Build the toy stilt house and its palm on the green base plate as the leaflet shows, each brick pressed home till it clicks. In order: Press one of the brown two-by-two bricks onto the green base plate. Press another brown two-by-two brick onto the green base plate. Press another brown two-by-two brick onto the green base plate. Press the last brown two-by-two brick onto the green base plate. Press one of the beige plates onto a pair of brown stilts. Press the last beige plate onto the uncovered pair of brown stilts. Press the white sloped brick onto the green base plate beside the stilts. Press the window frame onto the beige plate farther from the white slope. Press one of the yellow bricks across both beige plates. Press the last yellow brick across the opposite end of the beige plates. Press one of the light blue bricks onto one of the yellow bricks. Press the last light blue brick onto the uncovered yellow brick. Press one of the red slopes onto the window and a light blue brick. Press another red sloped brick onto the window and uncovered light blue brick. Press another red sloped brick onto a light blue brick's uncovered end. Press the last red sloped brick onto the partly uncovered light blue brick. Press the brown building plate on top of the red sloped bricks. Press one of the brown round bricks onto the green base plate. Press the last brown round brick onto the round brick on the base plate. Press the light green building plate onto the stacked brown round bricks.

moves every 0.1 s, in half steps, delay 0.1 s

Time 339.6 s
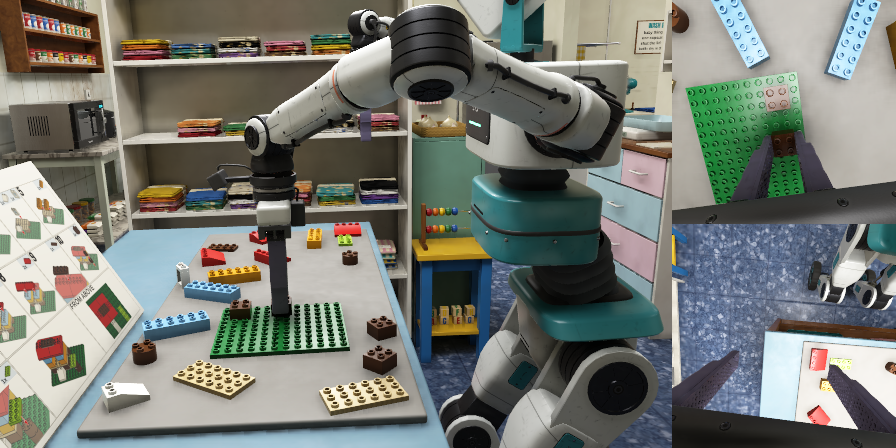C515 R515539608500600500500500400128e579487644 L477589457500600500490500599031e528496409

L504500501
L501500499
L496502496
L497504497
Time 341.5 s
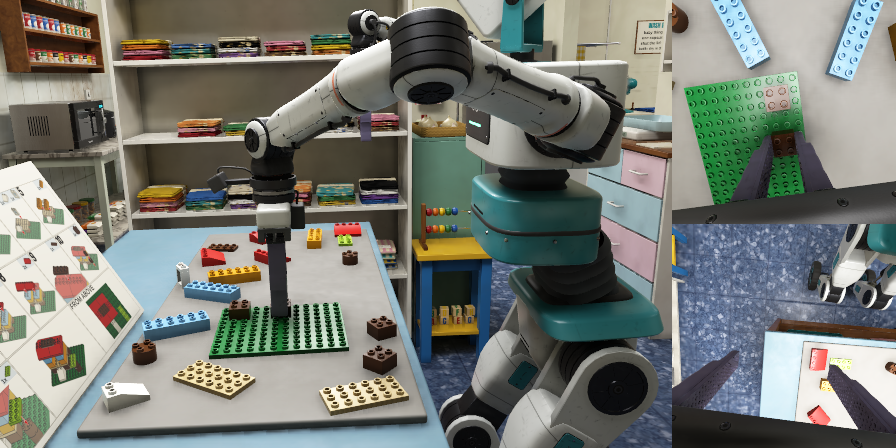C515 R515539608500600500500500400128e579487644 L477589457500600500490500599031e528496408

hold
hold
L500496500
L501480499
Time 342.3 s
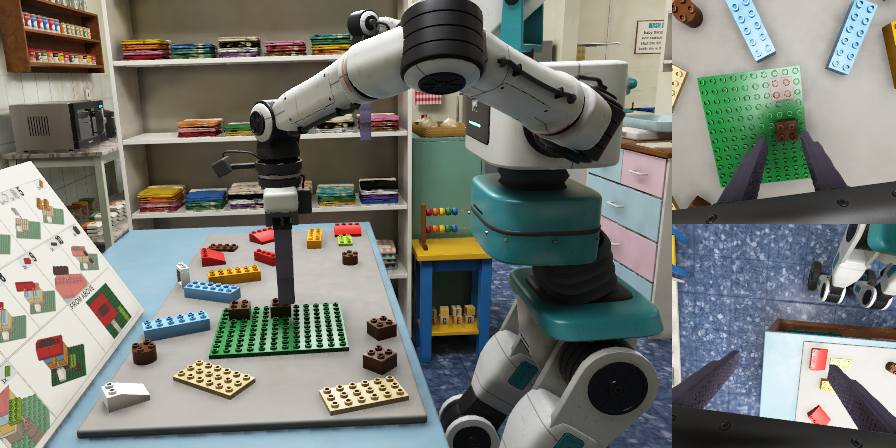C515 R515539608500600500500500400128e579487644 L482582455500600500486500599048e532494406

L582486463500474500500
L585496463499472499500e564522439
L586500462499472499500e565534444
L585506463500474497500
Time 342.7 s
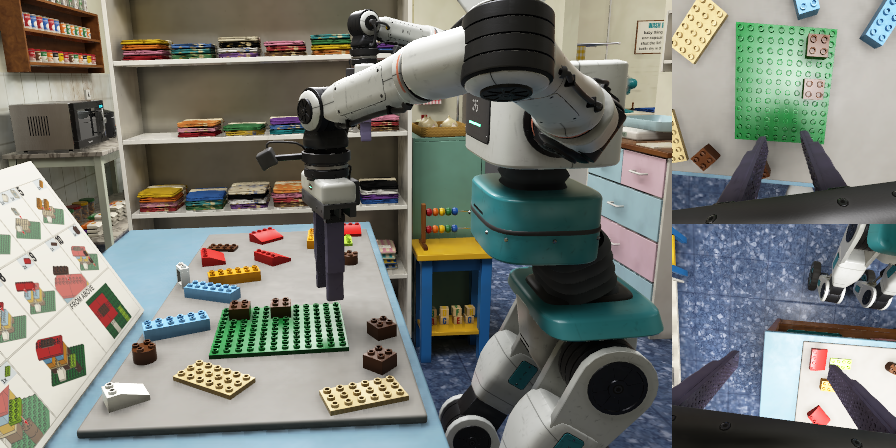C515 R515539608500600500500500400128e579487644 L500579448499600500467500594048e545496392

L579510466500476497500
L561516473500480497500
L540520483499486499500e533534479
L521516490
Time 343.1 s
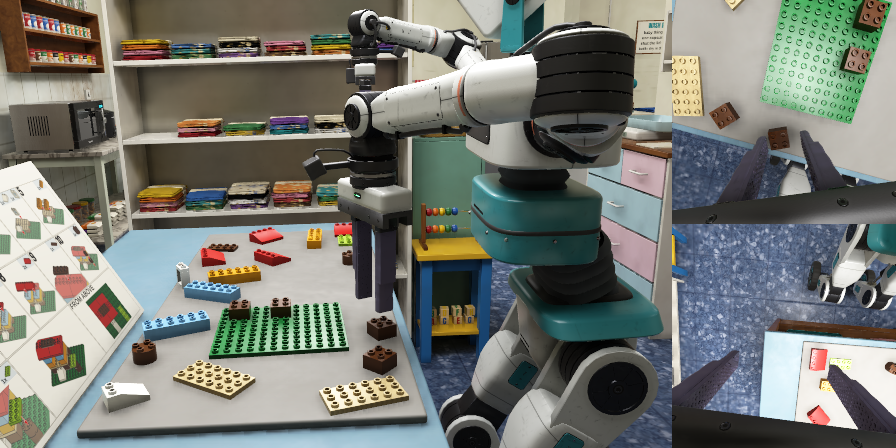C515 R515539608500600500500500400128e579487644 L513581442499600501453499588048e560503382

hold
L500500500
hold
L500504500
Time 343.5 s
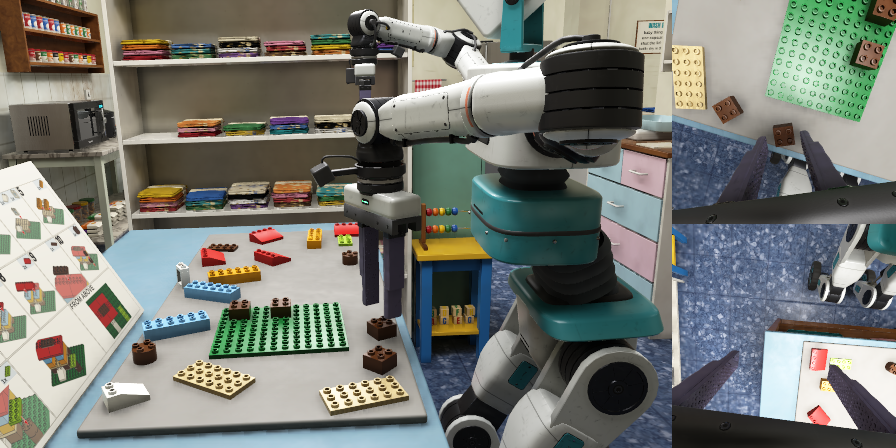C515 R515539608500600500500500400128e579487644 L516583440500600500450500587048e562506381

L500520500
L499536499
L500536500
L500526500
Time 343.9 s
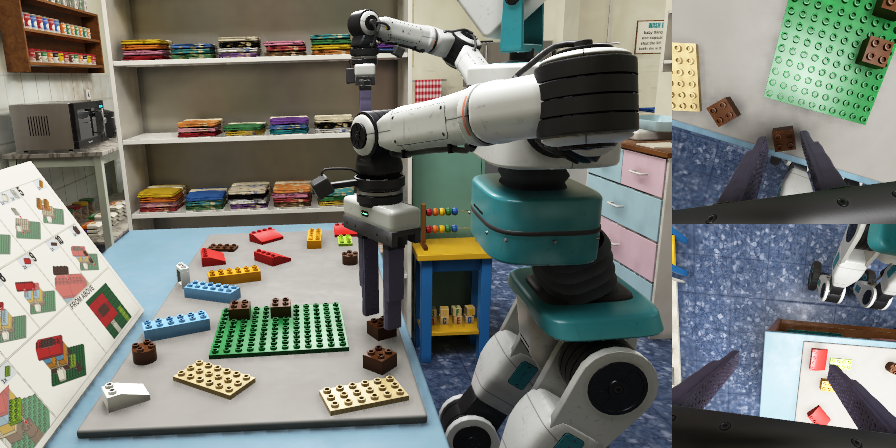C515 R515539608500600500500500400128e579487644 L516588440500600500450500587048e561508381

L500514500
hold
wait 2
L500500500500500500460
L500500500500500500460
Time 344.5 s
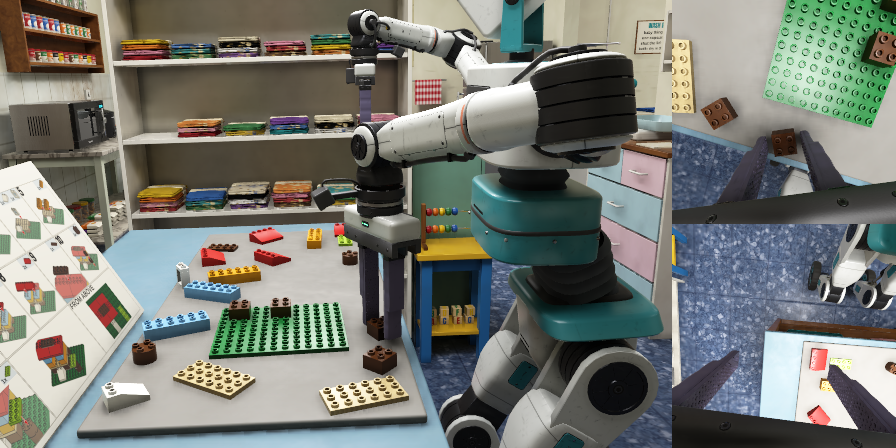C515 R515539608500600500500500400128e579487644 L516591440500600500450500587048e560509381

L500500500500500500460
hold
hold
L500500500500500500469
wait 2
L497486500
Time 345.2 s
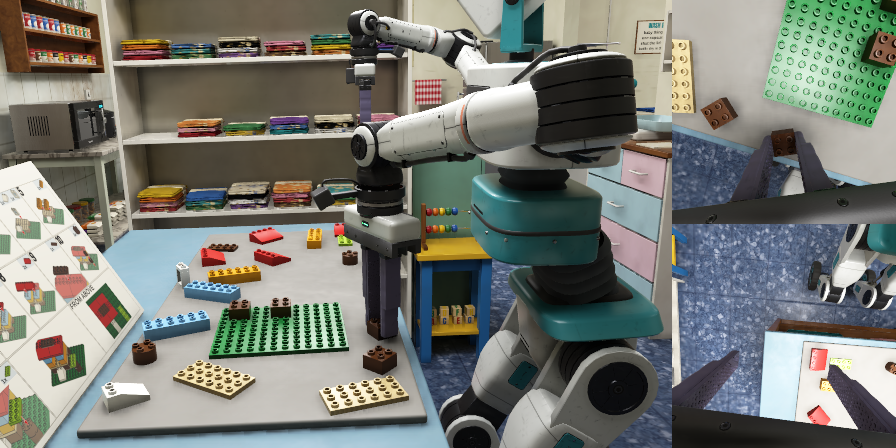C515 R515539608500600500500500400128e579487644 L516591440500600500450500587031e560509381

L494462500
L472452500500506500500
L434458498500514500500
L404472500500520500500e441468534
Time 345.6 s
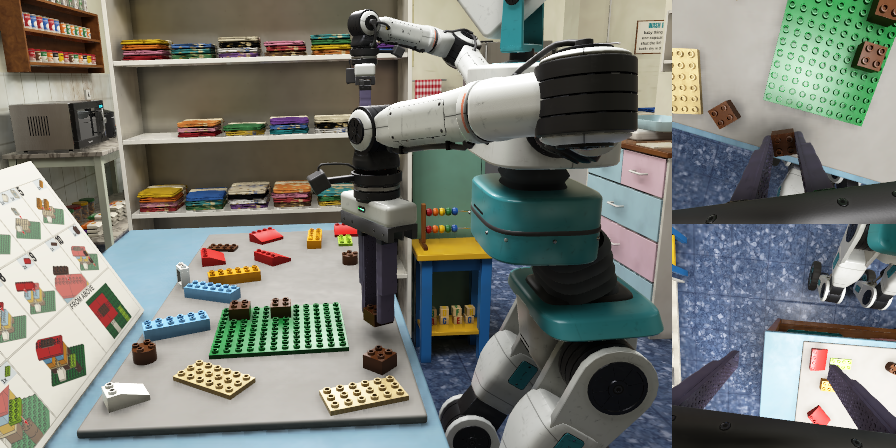C515 R515539608500600500500500400128e579487644 L513584440499600500452500588031e560507382

L393486500500524500500e433470541
L391498498500526500500e433482544
L390504497500526503500e432496548
L388508498500524503500e436500549
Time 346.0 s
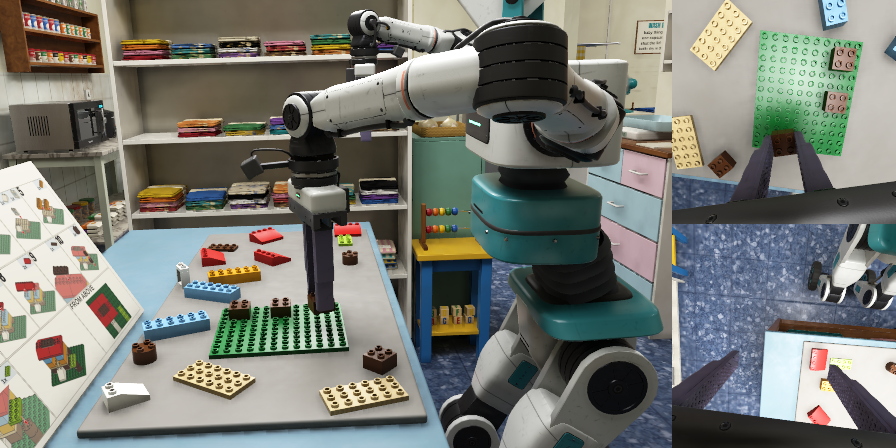C515 R515539608500600500500500400128e579487644 L494580440501600500465500594031e546501390

L390512497500524503500e438504554
L404518497500522503500
L428524498500518503500
L456522499500512503500
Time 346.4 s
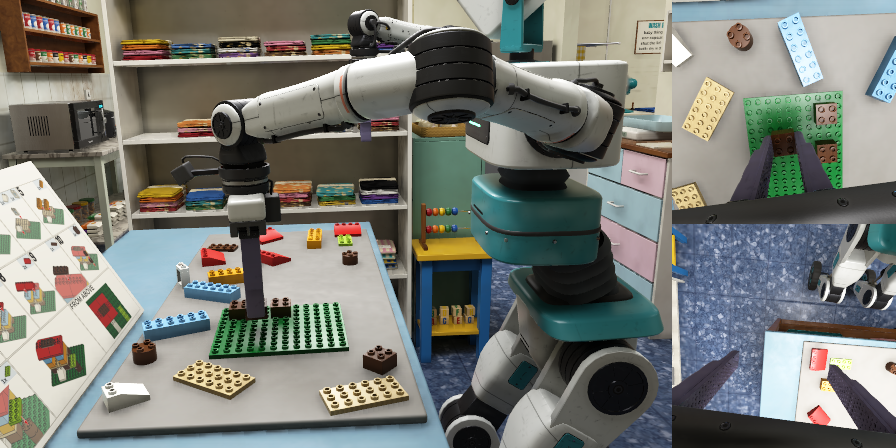C515 R515539608500600500500500400128e579487644 L471582440501600500483500599031e532502402

L482512499
hold
hold
L499512499
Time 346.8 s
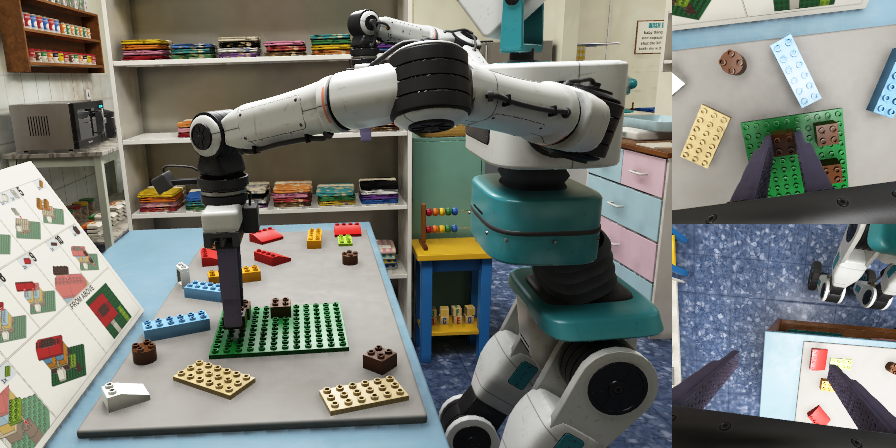C515 R515539608500600500500500400128e579487644 L463586440500600501490499600031e528504405

L499522499
L503518500
L506504500
L501502499
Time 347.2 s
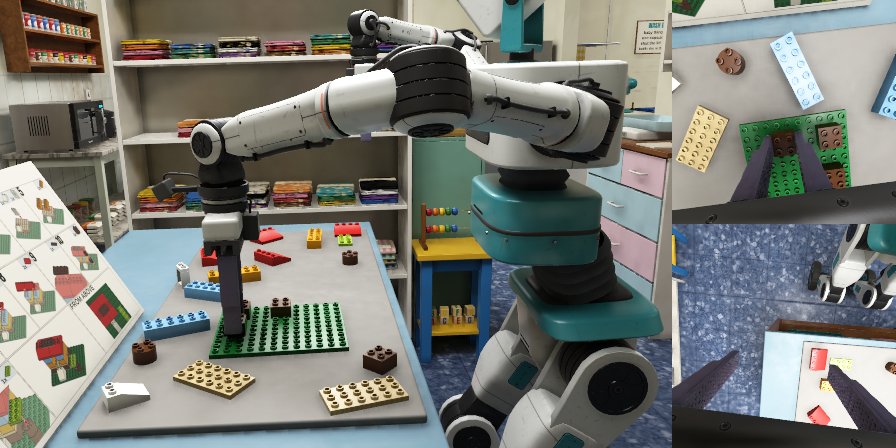C515 R515539608500600500500500400128e579487644 L463588440500600500490500600031e528506405

L496500499
L499500501
L504502504499500501500
L503504503
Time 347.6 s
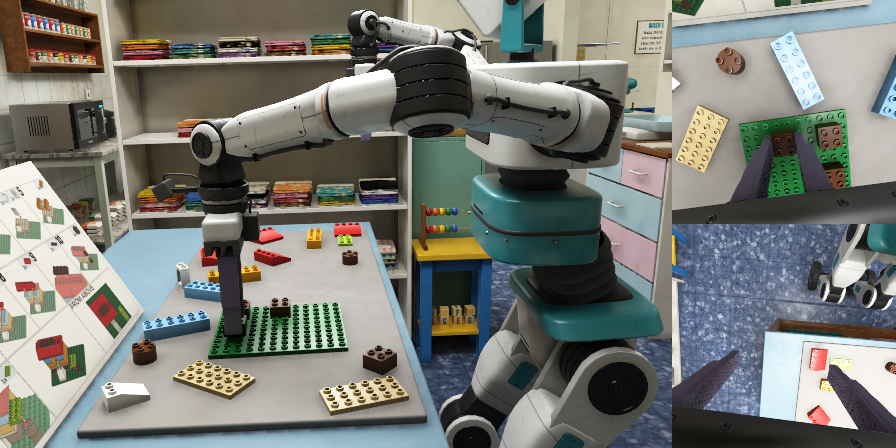C515 R515539608500600500500500400128e579487644 L463589439500600501490499599031e528506405

L500508500
L499518499
L499526499
L499524499
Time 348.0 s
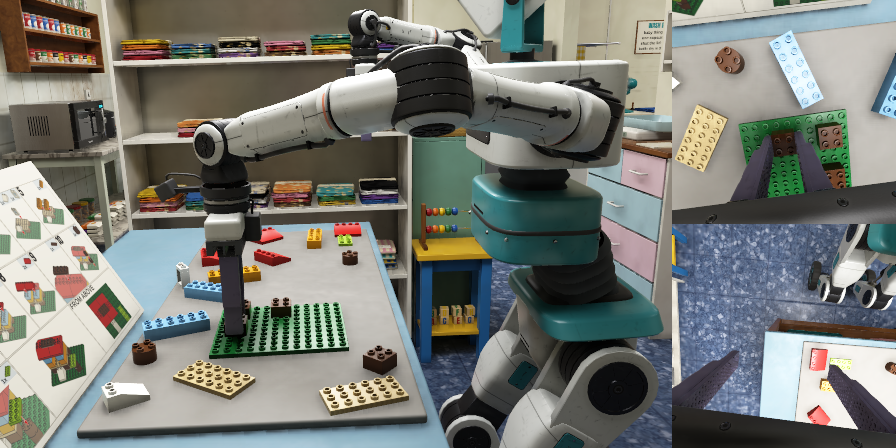C515 R515539608500600500500500400128e579487644 L463589440500600500490500600031e528506405

hold
L499512499
L499506499
L499504499
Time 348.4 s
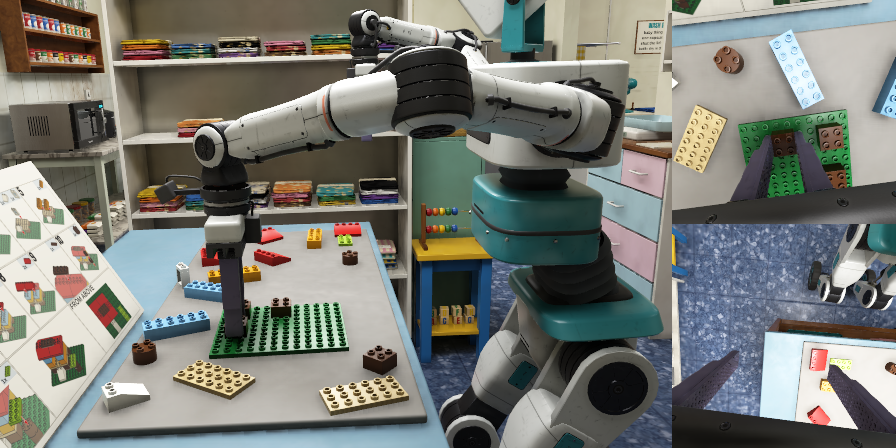C515 R515539608500600500500500400128e579487644 L463589440500600500490500600031e528506405

hold
hold
L499504499500500500517
hold
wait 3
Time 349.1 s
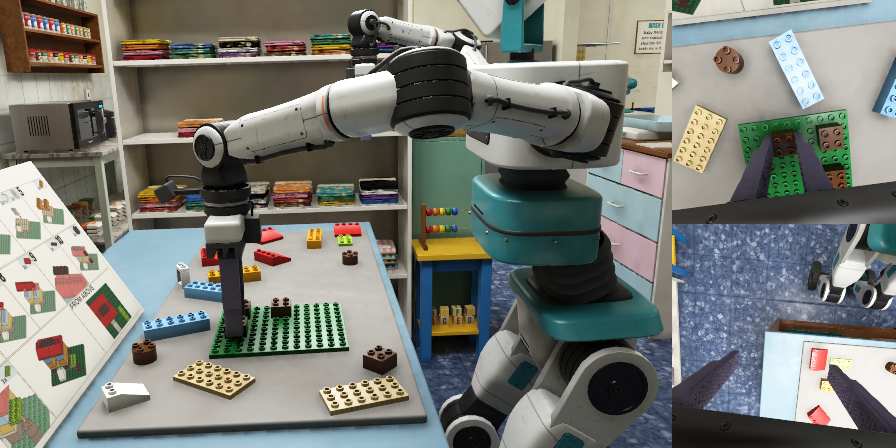C515 R515539608500600500500500400128e579487644 L463589440500600500490500600031e528506405

hold
L503486500
L504462499
L523450489500492500500
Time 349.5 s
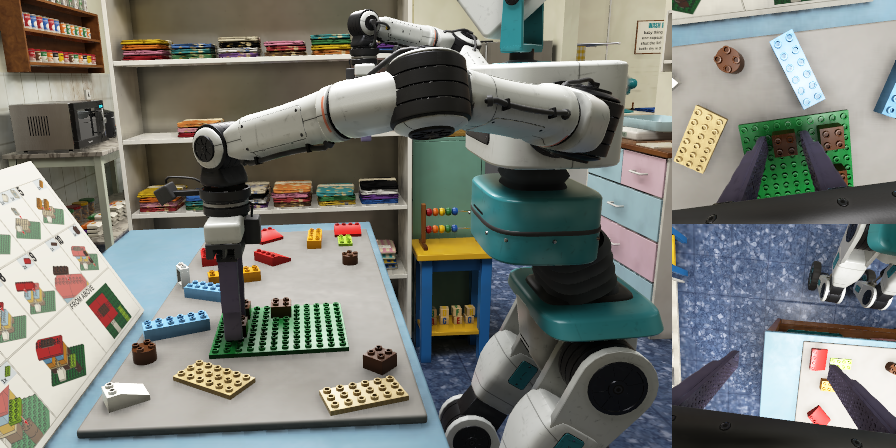C515 R515539608500600500500500400128e579487644 L463589439500600500490500600048e528506405

L552456476500478500500
L575470465500468500500
L584482462501464499500
L585492461500464497500e571498446
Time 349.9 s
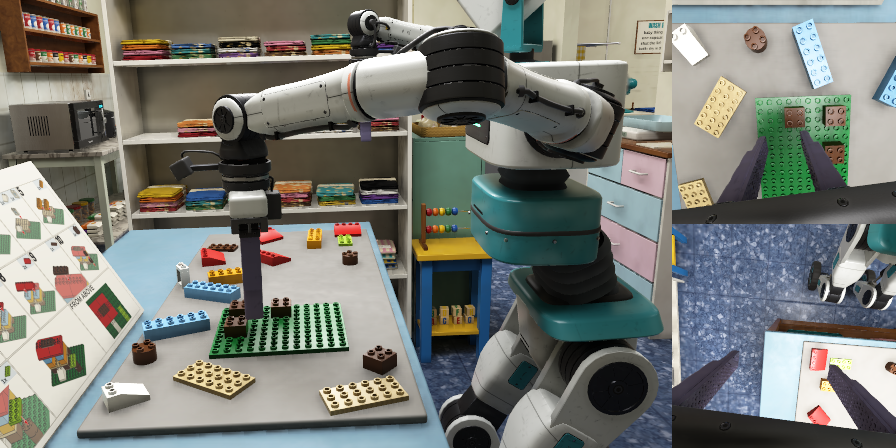C515 R515539608500600500500500400128e579487644 L473580435499600500476500597048e537502397

L585498461500462497500e572504451
L586502462500462497500e576516452
L588504461500462497500e582524455
L585506461500462497500
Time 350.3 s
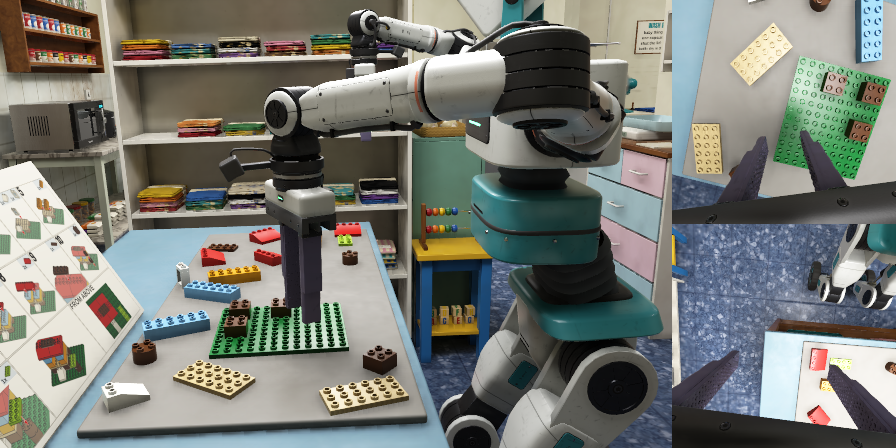C515 R515539608500600500500500400128e579487644 L491579427499600500450499587048e554503385

L584508462499462499500
L578514465499466499500
L562520472500474497500
L540520480500482497500
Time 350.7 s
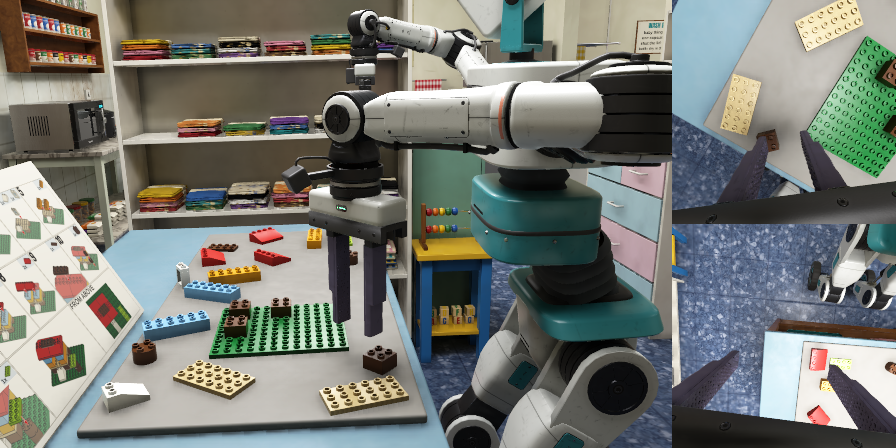C515 R515539608500600500500500400128e579487644 L509581418499600500428499570048e573512377

L517512492
hold
hold
hold
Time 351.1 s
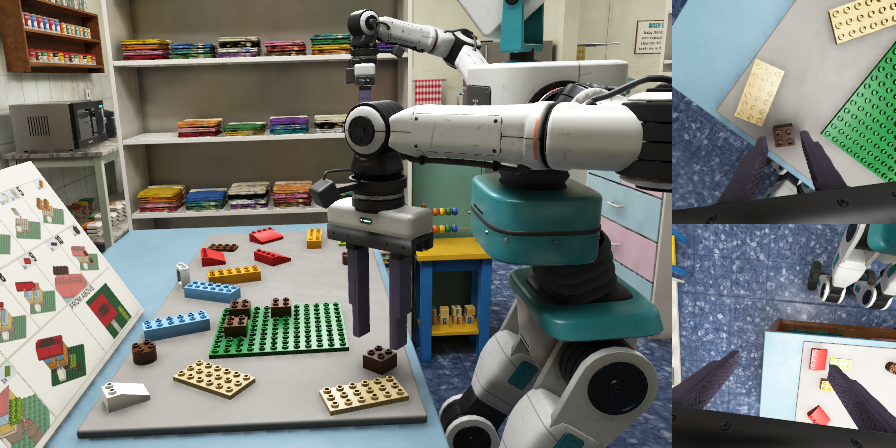C515 R515539608500600500500500400128e579487644 L514583416500600500423500564048e578516376

L500518500
L500536500
L500538500
L500526500
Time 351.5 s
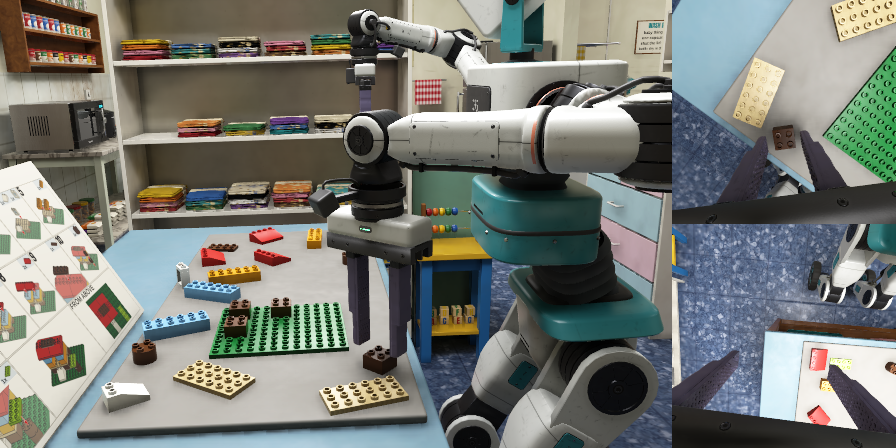C515 R515539608500600500500500400128e579487644 L514587416500600500423500564048e578517376

L500514500
hold
hold
hold
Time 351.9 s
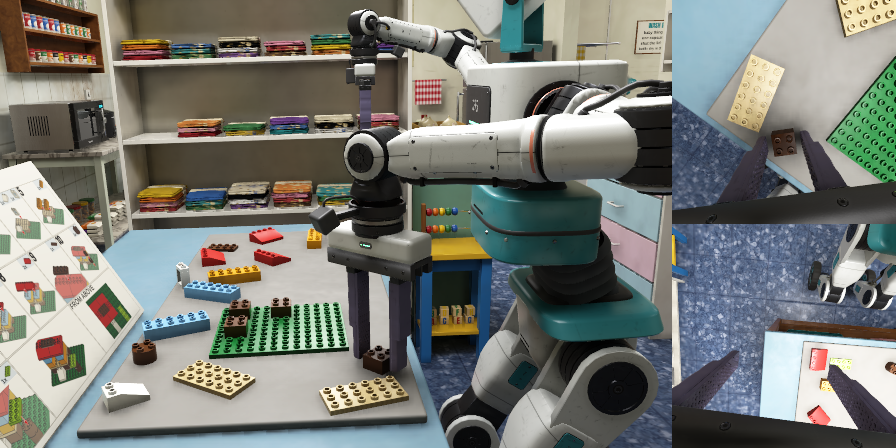C515 R515539608500600500500500400128e579487644 L514591416500600500423500564048e578517376

L500500500500500500460
L500500500500500500460
L500500500500500500460
hold
L500500500500500500469
hold
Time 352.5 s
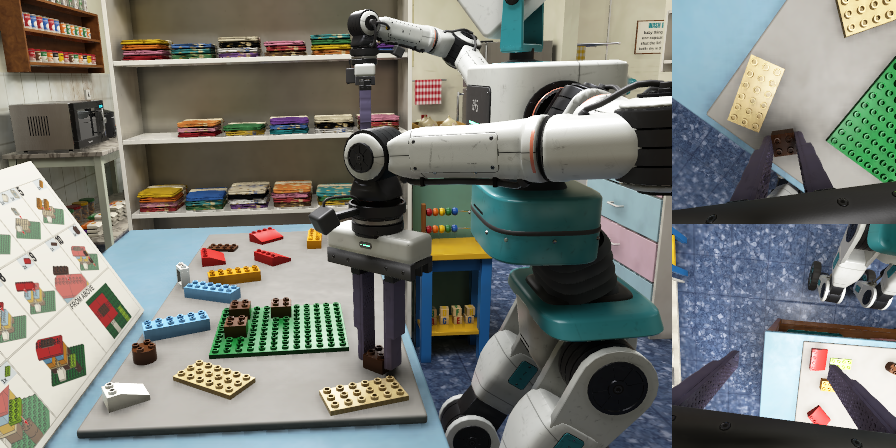C515 R515539608500600500500500400128e579487644 L514591416500600500423500564031e578517376

L499486501
L497464503
L483454511500508500500
L463460525500522500500
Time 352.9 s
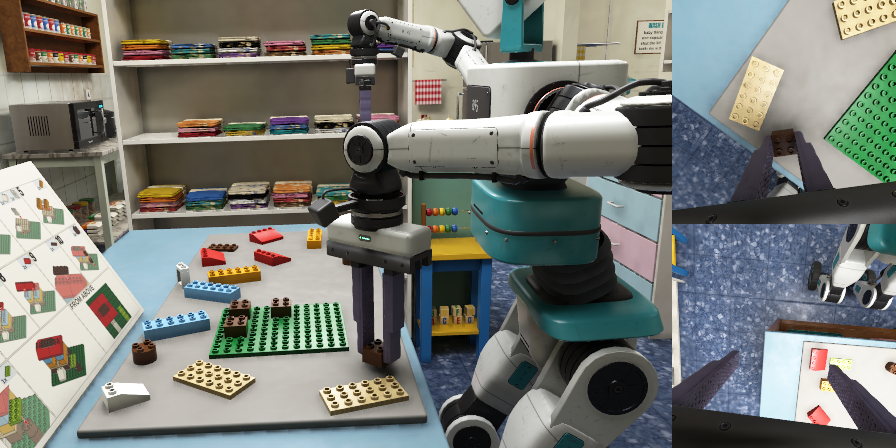C515 R515539608500600500500500400128e579487644 L514587416500600500423500564031e578517376

L449474537500530500500
L445486541500534500500
L442494541500536500500
L442498541501538501500
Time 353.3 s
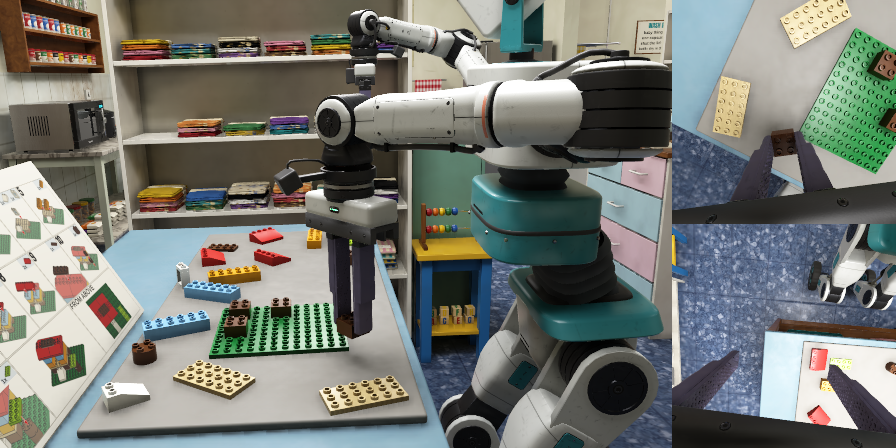C515 R515539608500600500500500400128e579487644 L504581423501600500438501578031e565509379

L442502541501538501500
L443504540501536501500
L442506541501536501500
L443508540500536503500
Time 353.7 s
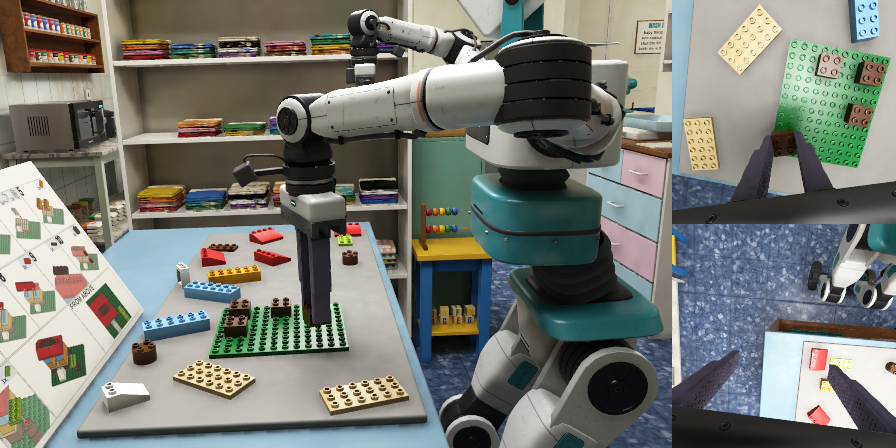C515 R515539608500600500500500400128e579487644 L492581432501600500462500592031e550505387

L449514537500534503500
L456522532501530501500
L470520521500520500500
L486510508
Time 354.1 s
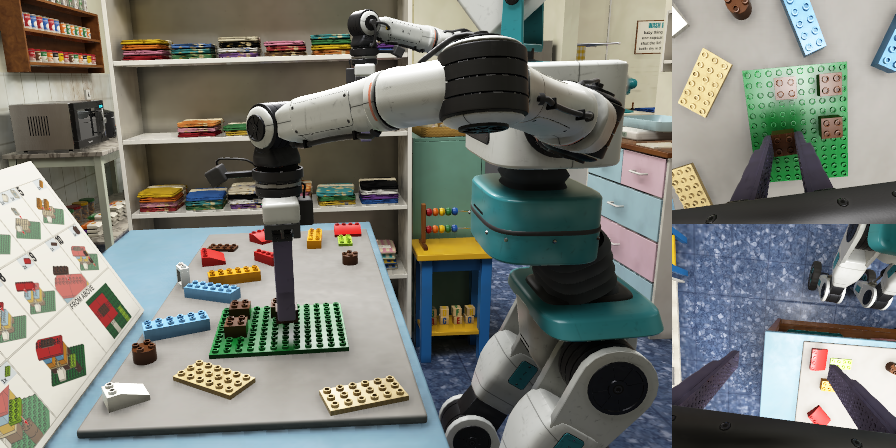C515 R515539608500600500500500400128e579487644 L481584440500600500487500599031e539504395

hold
hold
hold
L503512500
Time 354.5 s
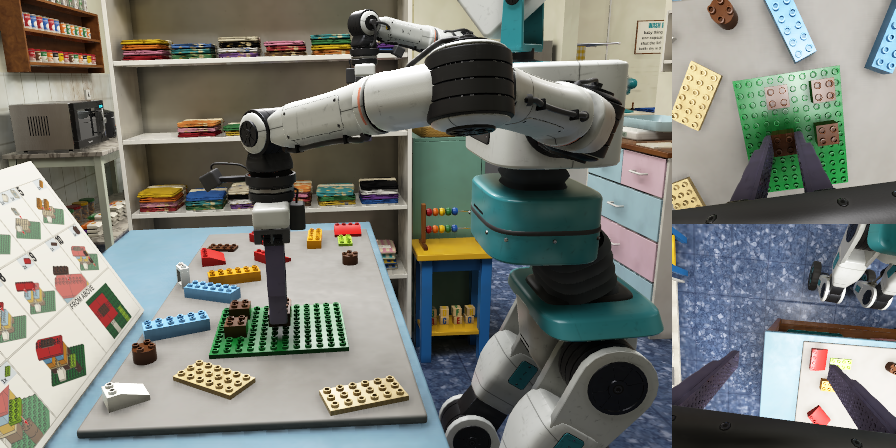C515 R515539608500600500500500400128e579487644 L479586441500600500490500600031e537505396

L503522500
L499518499
L494504500
L500502500
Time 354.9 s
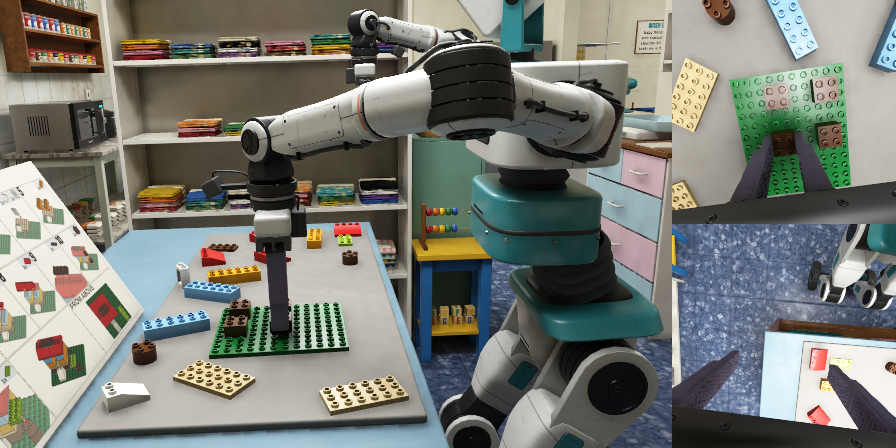C515 R515539608500600500500500400128e579487644 L479588441500600500490500600031e537506396

L504500501
L501500499
L496502496
L497504497
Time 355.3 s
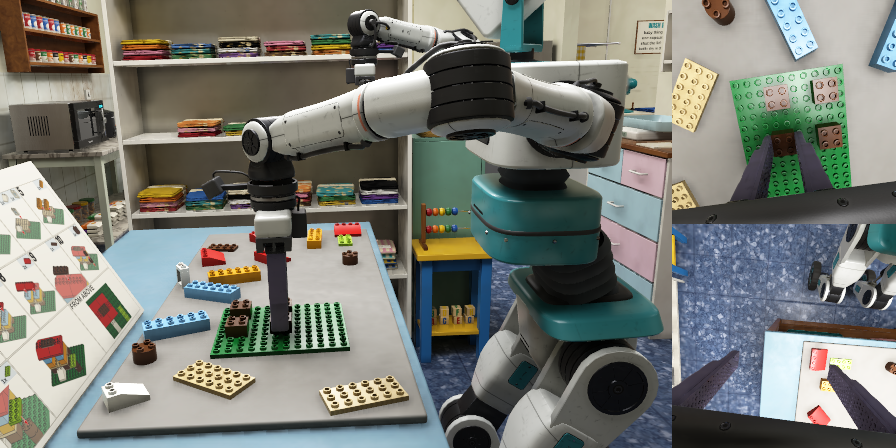C515 R515539608500600500500500400128e579487644 L479588441500600500490500600031e537506396

L500508500
L501518501
L501526501e499500501
L501524501e499500501
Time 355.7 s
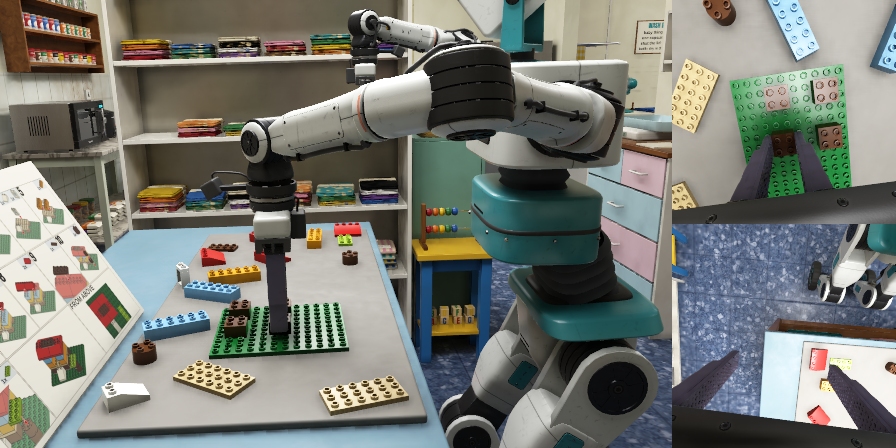C515 R515539608500600500500500400128e579487644 L479589441500600500490500600031e537506396

L501520501
L501512501
L501506501
L501504501
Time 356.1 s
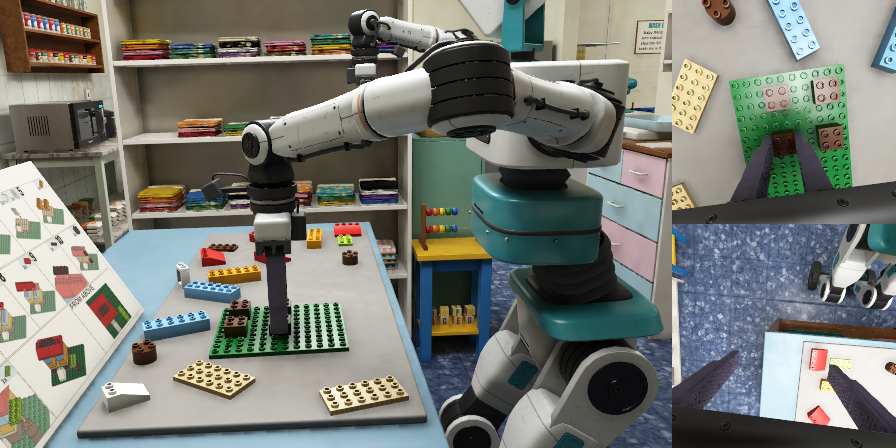C515 R515539608500600500500500400128e579487644 L479589441500600500490500599031e537505396

hold
hold
L501504501501500499533
hold
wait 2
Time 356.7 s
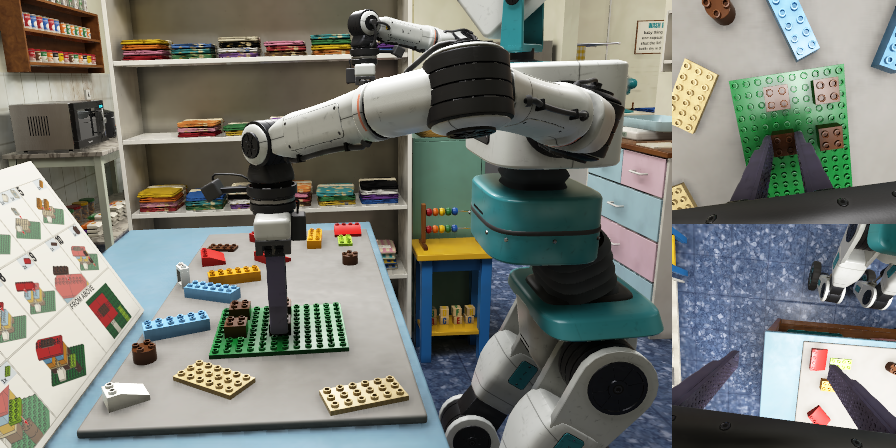C515 R515539608500600500500500400128e579487644 L479589441500600500490500599031e537505396

hold
hold
hold
hold
L500488500
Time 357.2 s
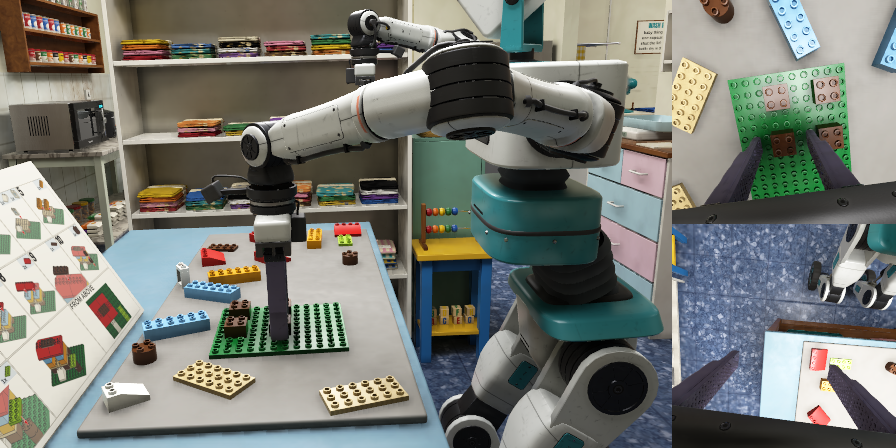C515 R515539608500600500500500400128e579487644 L479590441500600500490500599064e537506396

L500466500
L493450487500494500500
L483448466500482500500
L475462449500468500500
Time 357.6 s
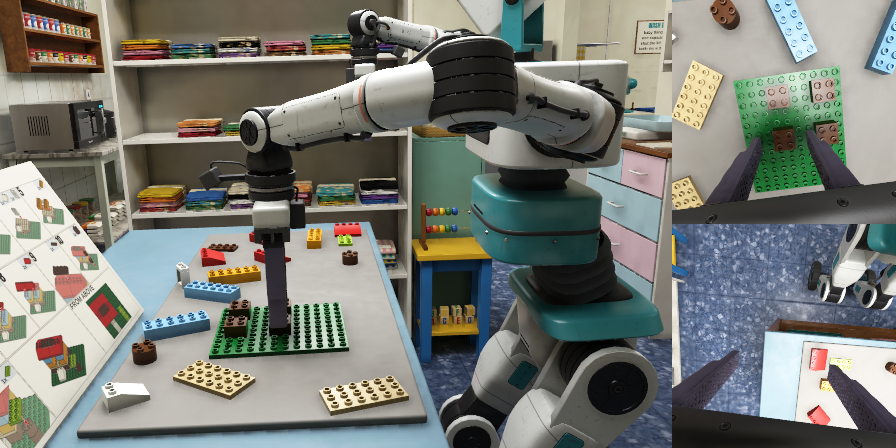C515 R515539608500600500500500400128e579487644 L478584440500600500488500599064e538504396

L469482441500452500500
L466500438500442500500
L468510436499440499500
L468514436497440500500
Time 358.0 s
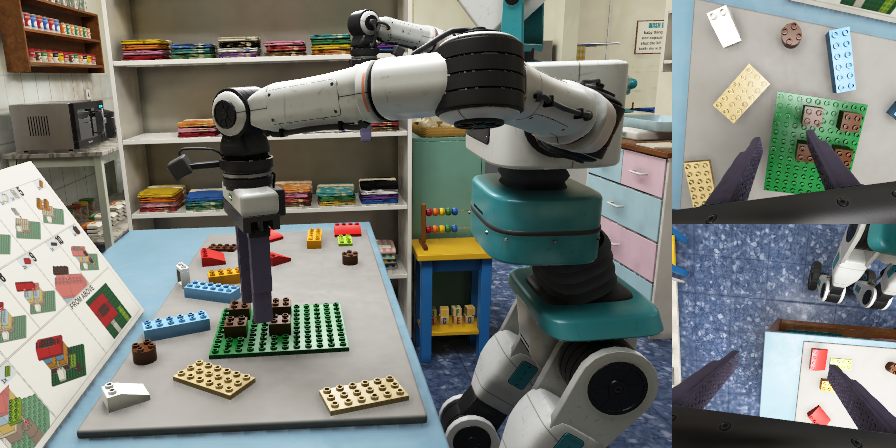C515 R515539608500600500500500400128e579487644 L472579428500600501456499590064e539503395

L469516438499440501500e492502506
L470516442499444501500
L472512449499452501500
L480510463499466501500
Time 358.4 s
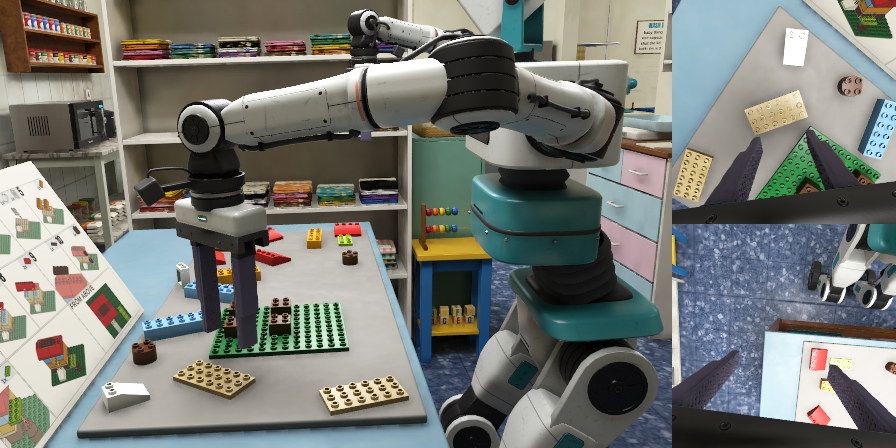C515 R515539608500600500500500400128e579487644 L466581416500600500425500566064e537504396

L492506483
L500502497500496500500
hold
hold
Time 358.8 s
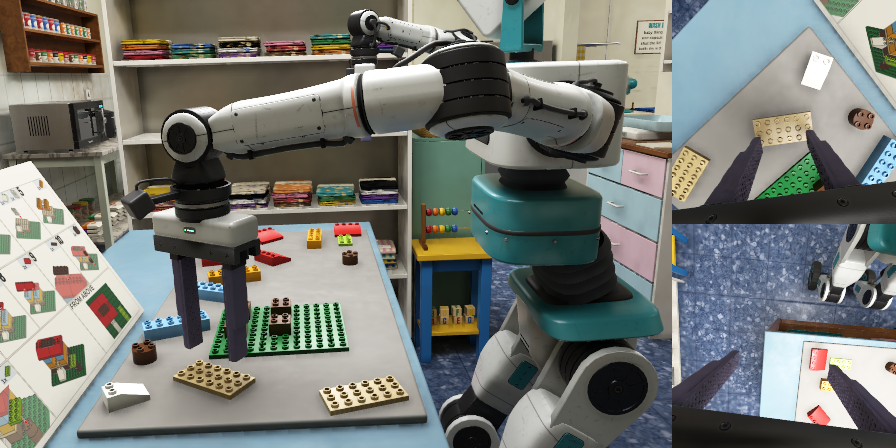C515 R515539608500600500500500400128e579487644 L463583410500600500413500549064e536506397

L500500500499502501540
L499498499499502501540
L500498500500500500540
L500500500500500500540
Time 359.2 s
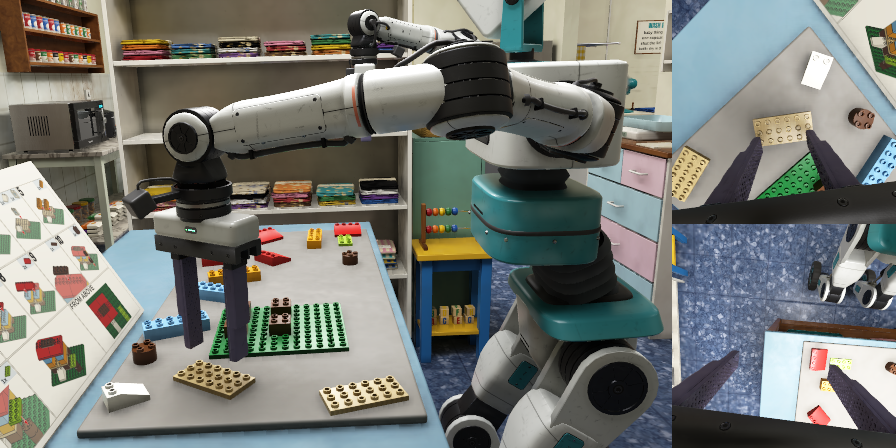C515 R515539608500600500500500400128e579487644 L463583410500600500413500549064e536505396

L500500500500500500538
L500500500
hold
hold
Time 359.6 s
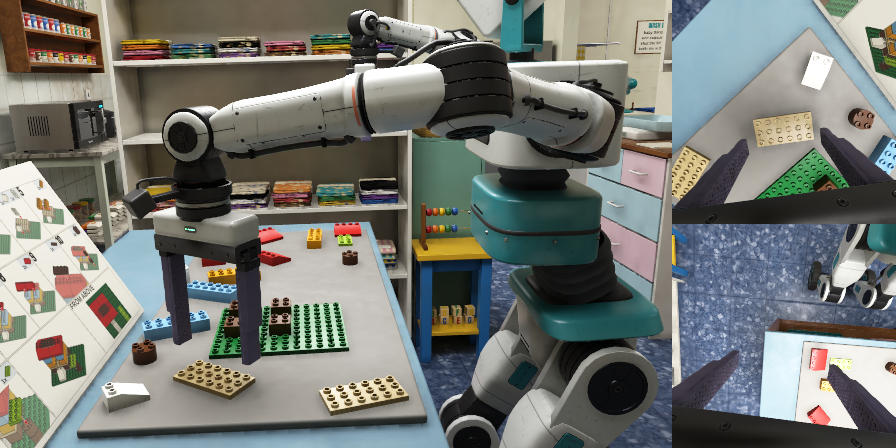C515 R515539608500600500500500400128e579487644 L463583410500600500413500549105e536505396

hold
hold
L500514500
L500536500
L500546500
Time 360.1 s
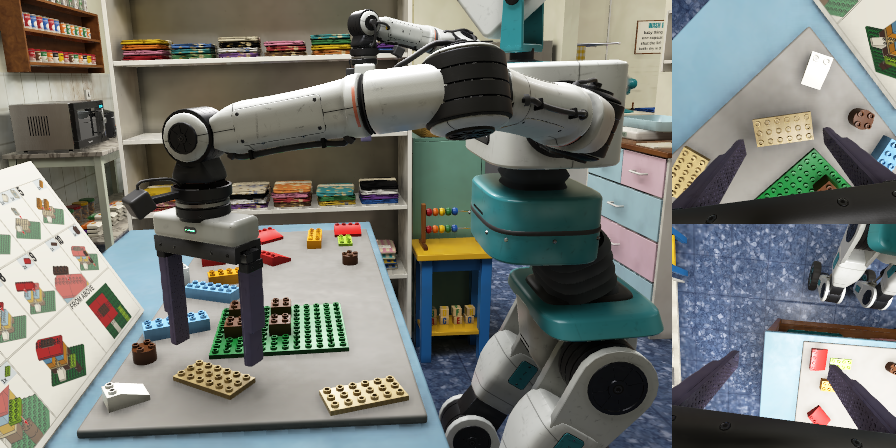C515 R515539608500600500500500400128e579487644 L463584410500600500413500549112e536506396

L500540500
L500524500
hold
hold
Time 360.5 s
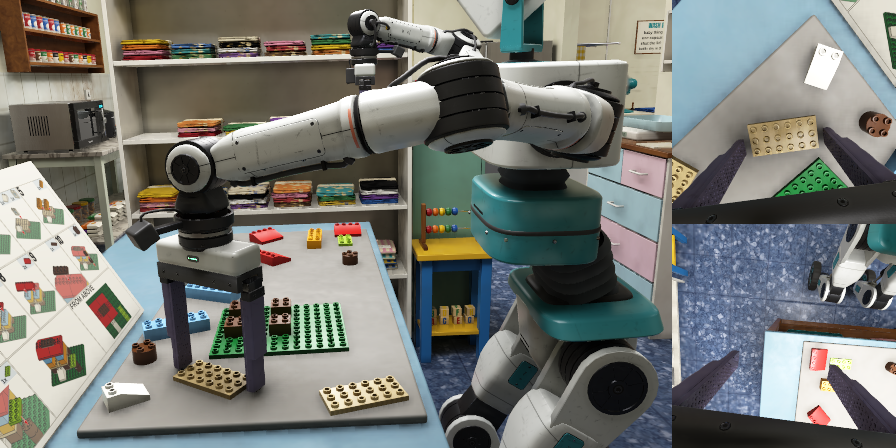C515 R515539608500600500500500400128e579487644 L463592410500600500413500549112e535509397

L500500500
hold
L500500500500500500460
L500500500500500500460
L500500500500500500460
L500500500500500500460
